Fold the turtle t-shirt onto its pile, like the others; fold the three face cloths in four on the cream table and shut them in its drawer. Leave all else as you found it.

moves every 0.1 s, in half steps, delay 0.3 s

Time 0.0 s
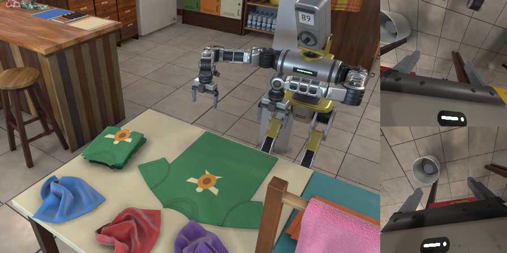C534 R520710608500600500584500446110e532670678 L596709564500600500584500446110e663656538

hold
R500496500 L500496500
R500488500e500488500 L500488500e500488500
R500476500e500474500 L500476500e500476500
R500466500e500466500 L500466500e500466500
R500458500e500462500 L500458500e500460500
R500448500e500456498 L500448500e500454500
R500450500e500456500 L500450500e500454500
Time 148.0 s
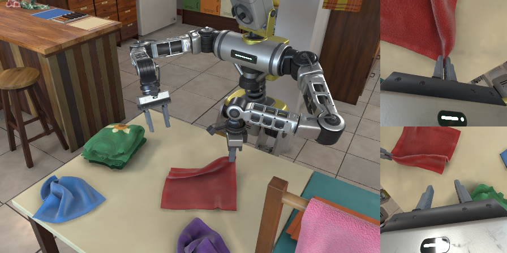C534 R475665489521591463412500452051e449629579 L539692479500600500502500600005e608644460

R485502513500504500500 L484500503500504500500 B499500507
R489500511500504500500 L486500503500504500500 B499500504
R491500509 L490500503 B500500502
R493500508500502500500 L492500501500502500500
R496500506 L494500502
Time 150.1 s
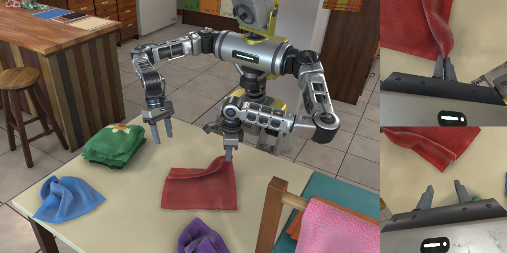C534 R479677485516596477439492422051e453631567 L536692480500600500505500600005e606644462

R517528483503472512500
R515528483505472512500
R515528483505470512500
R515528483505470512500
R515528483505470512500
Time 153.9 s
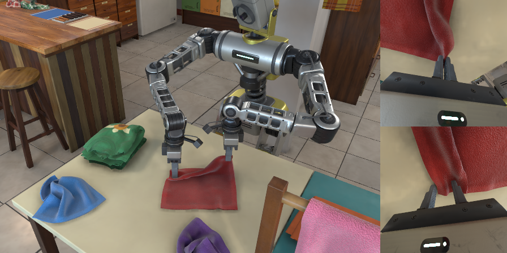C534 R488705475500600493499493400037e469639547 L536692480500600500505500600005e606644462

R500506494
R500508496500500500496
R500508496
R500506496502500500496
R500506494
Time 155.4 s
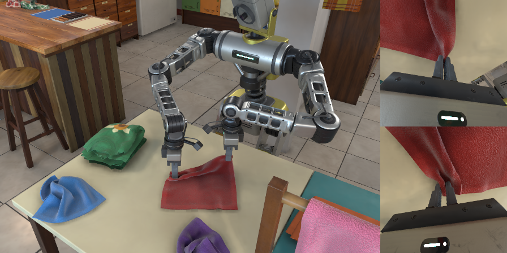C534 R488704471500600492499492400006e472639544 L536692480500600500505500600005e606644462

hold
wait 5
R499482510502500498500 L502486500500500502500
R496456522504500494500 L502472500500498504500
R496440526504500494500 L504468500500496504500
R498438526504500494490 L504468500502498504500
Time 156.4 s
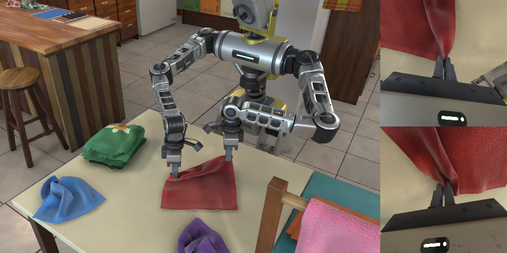C534 R488704470500600493499493400006e472638544 L536692481500600500505500600005e606644462

R498440524504498496500 L504468500502498504500
R498442524504498496500 L504468500500498504500
R498440526504500494500 L504468500500498504500
R496442528506502494500 L502468502502498504500
R495452536506506496500 L499466512502504502500
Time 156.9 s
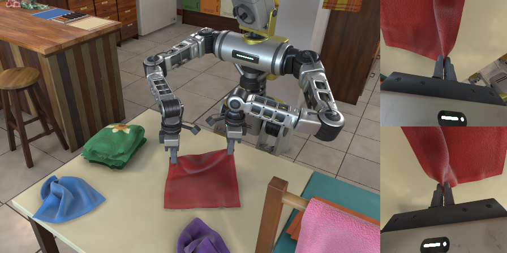C534 R487688477504600497499497400005e465631549 L537683481495600500503500600005e608640461

R495460544504510496500 L494464522504510502500
R495464550502512496500 L490464527504512502500
R495464550504512496500 L492464528504514502500
R495464550504514496500 L492464528504514502500e482470497
R495464550504514496500 L492464526504512500500e486464495
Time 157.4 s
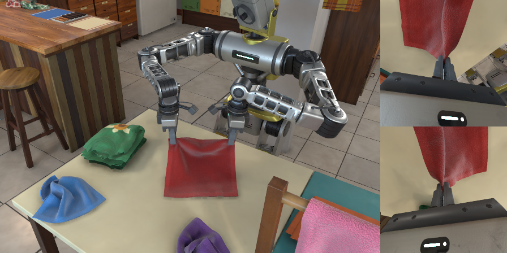C534 R486674487509600500494500400005e459625557 L537673484492600502506498600005e607637460

R495464550504512496500 L492464528504512500500e484470497
R495464548504512496500 L492464528504514502500e484478499
R497464548504514496500 L492464526504514502500e486470499
R497464550504514496500 L492464526504514502500e488462499
R495464550504514496500 L492464528504512502500
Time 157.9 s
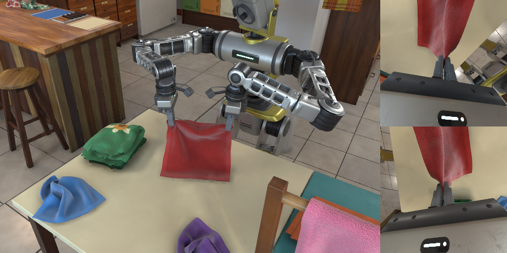C534 R485664501512599501482504402004e452622568 L535663491491599507519495598005e602629460

R495462550504512496500 L492462528504512502500
R495464550504512496500 L492464526504514502500
R493466550502512496500 L490466527504512500500
R484480553502510498500 L481480537504510500500
R476494558504508498500 L473494546504508500500
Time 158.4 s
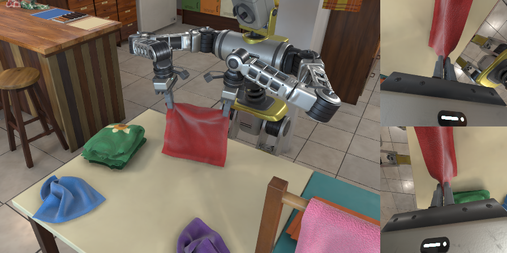C534 R484654515515599503470507405004e448618579 L533653499490599511531493595005e597622460

R472502560504506498500 L468500550502506498500
R472502560504506498500 L468502550502506498500
R472500560502506498500 L468502552502506500500
R472500560502506500500 L468500550502506500500
R472502560504506500500 L468500550502506500500
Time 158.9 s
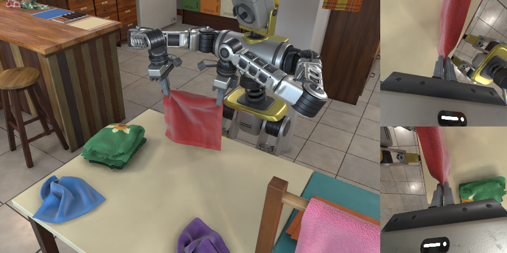C534 R478650531517598504462510408004e446619595 L526649510492599515539490592005e585619463

R474502560504506498500 L468500550504506500500
R474500560504506498500 L468502552504506498500
R472500560504508498500 L468502552502506498500
R472502560 L468500550502506500500
R472502560502506500500 L468500550502506500500
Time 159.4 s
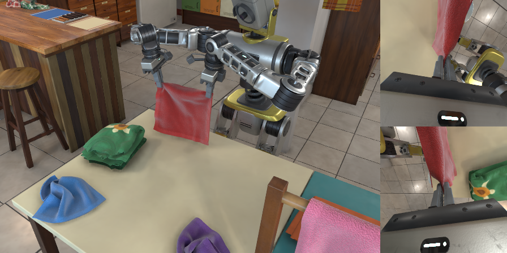C534 R471651548519598505457513411004e447620614 L518650525493598518543487589005e571618470

R472500560502508500500 L468500550502508500500
R472500560504508498500 L468500550502508500500
R474502560504506498500 L468500550504506500500
R474502560504506498500 L468500550504506500500
R472500560502506500500 L468500550502506498500
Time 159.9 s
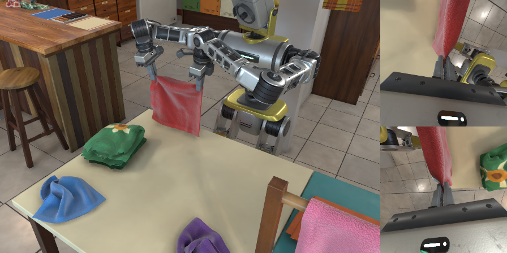C534 R463651565520598506452515414004e453621631 L509650539496598520549485586005e558616480

R472500556502506500500 L471502548502506498500
R484500535 L482502529
L495500508
hold
hold
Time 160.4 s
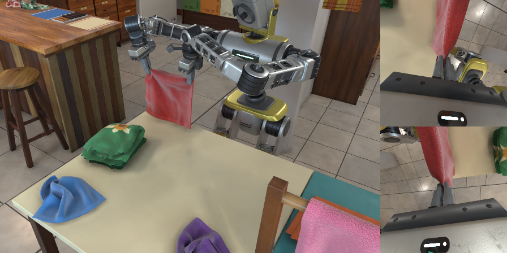C534 R456651581521597507447517417004e460621644 L501650552498598522553482583005e549615490

hold
hold
L500500500
hold
hold
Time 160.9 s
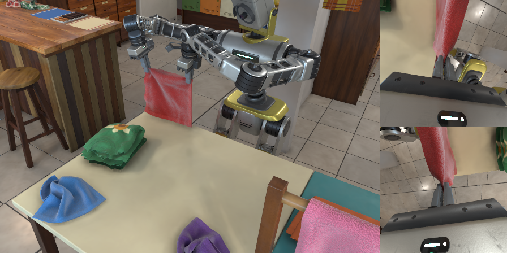C534 R456651581521598507448517417004e460621644 L500650553498597522553482583005e549615490

hold
hold
hold
hold
hold
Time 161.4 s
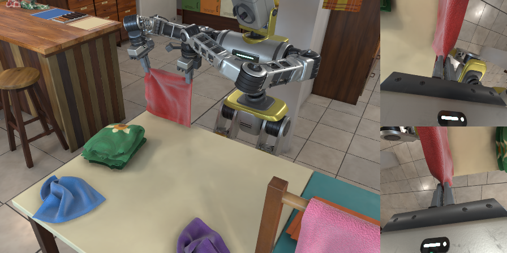C534 R456651581521598507448517417004e460621643 L500650552498597522553482583005e549615490

hold
hold
hold
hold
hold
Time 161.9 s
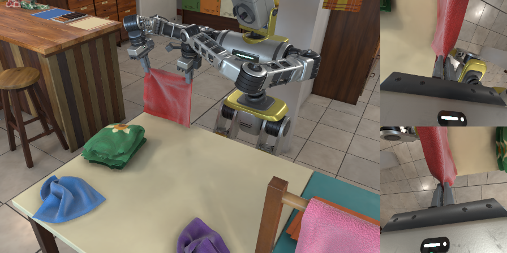C534 R456651581521598507448517417004e460621643 L500650553498597522553482583005e549615490

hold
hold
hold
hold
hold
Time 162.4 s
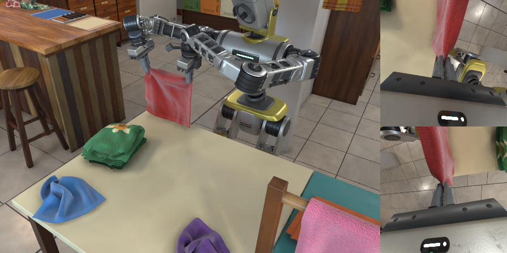C534 R456651581521598507448517417004e460621643 L500650553498597522553482583005e549615490

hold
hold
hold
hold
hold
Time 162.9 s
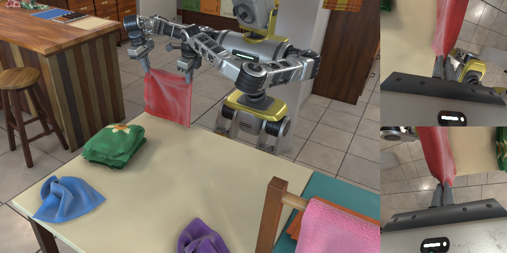C534 R456651581521598507448517417004e460621643 L500650553498597522553482583005e549615490

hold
R502508496500502500500 L500510496
R505518490 L503522492
R505520490502502500500 L503526490
R503520488 L501524488
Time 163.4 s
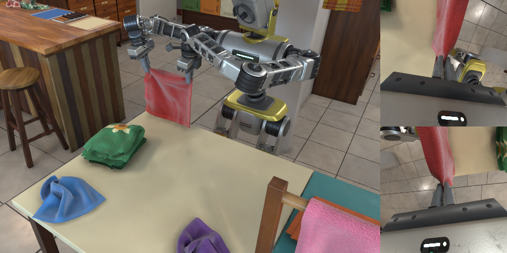C534 R456651581521598507447517417004e460621643 L500650552498597522553482583005e550616490

R495522480 L493524479498500502500
R488526471498502502500 L486526471
R482526469496502502500 L482526469498500502500
R482526469496500502500 L484526469496500502500
R482526469 L484526469
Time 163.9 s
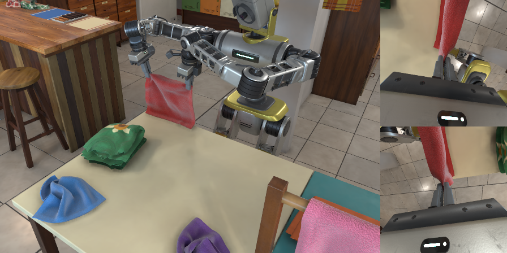C534 R456657576521598507446518417004e458621640 L500657548497598521553484583005e552620487

R482526469498500504500 L482526469498502502500
R484526471 L482526471498502502490
R486526477496502502500 L484526475498500502500
R486526477496502502500 L486526477496500504500
R484528477496500502500 L486526477
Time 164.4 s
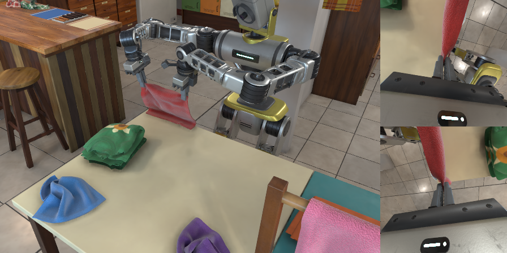C534 R451665568519598505446515417004e454623634 L495665539496598519554486583004e553623485

R484526477 L486526477498500502500
R486526477498500502500 L486528475498500502500
R486528475498500504500 L486528475496500502500
R484528477496502504500 L486526477496500502500
R486526477 L484526477
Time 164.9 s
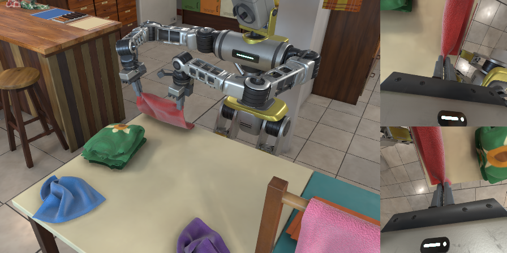C534 R446672561518598502446512417004e452625630 L491672533494598517554489584004e554626484

R486526477496500502500 L484526477498500502500
R486526475e491500481 L486526477496500504500
R485524479498500502500 L487526479
R491514485 L493516485
L496504496
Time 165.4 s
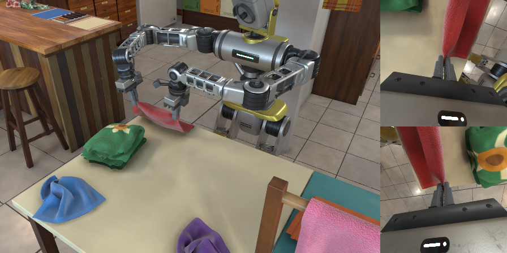C534 R442680555517599500446509416004e450626624 L486680526493599514554492584004e554629484

hold
hold
R503504510496502504500 L503504510498502502500
R506510523494502504500 L507510521496502504500
R508512527494500504500 L508512527494502504500
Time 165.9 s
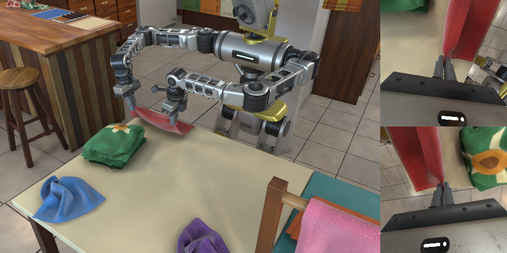C534 R441683552516599499446508416004e449626623 L485682524492599513554493584004e554630484

R508512525494500504500 L508514525494500504500
R508512525494500504500 L508514523494500504500
R508512525494500504500 L510514525496502504500
R510516525494500504500 L512516525496502502500
R512520523 L514520523496500502500
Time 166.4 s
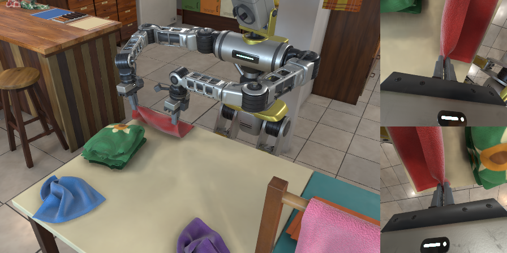C534 R443685558512599494445502416004e453625632 L487685529489599509554498584004e553631485

R514522523498500502500 L514522523
R514522523498500502500 L515522521498500502500
R514522523496500502500 L514522523498500502500
R512524523 L516522523498500502500
R511524521 L515522519
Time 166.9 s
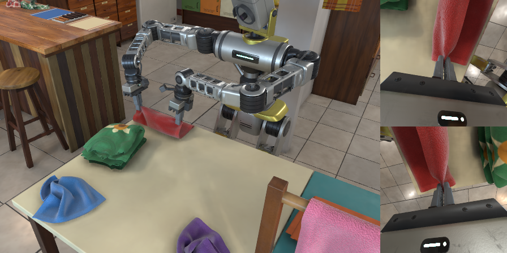C534 R446691565510599491446498416004e457624640 L490691536488599506555502584004e552633487

R511522517500500500500 L511524515500500500500
R511522517502500498500 L511524517502500498500
R509522517502500498500 L509522517502500498500
R509524515502500498500 L509522515502502498500
R509522515 L509522513
